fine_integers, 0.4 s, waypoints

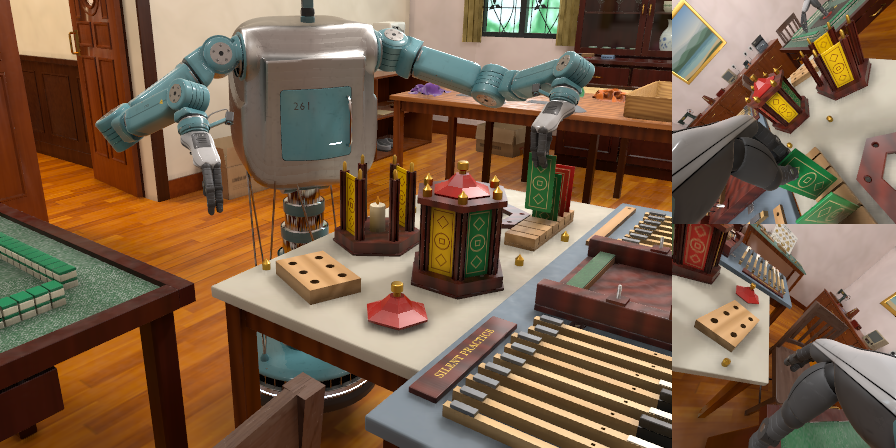R 474 -346 150, 0 0 -100, 100 0 0, 96, tips 15 -12 123, 21 106 124, 4 106 125. L 577 391 182, 0 0 -100, -51 86 0, 0, tips 15 -38 124, 22 -52 126, 4 -51 125. Base. Camera 1723 -533 544, -88 32 -34, 35 94 -1
47379,-34607,14994,-22197,-22221,50,9600,1502,-1200,12308,2122,10562,12426,404,10632,12533,57698,39054,18172,-8366,30275,-67,0,1540,-3786,12444,2156,-5175,12556,386,-5124,12546,0,0,0

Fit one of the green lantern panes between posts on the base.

47385,-34592,14977,-22197,-22221,45,9600,1500,-1198,12309,2123,10560,12426,403,10630,12534,56586,28320,29653,-11023,29602,-433,0,1611,-4659,12176,2090,-4633,12358,419,-4732,12363,3,-10,0
